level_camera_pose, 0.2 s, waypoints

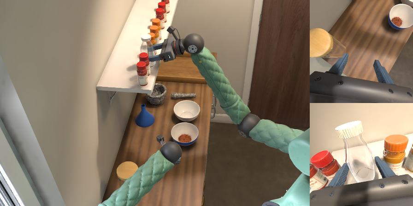R -90 929 1327, -94 31 16, 17 0 98, 72. L -53 1299 1006, -19 88 43, 97 12 19, 70. Camera 1511, -5 68 73, 100 7 0
R477732582406531516517500598072 L487825502481588543597512519070

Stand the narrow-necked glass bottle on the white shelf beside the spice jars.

R487729580407532517518500598072
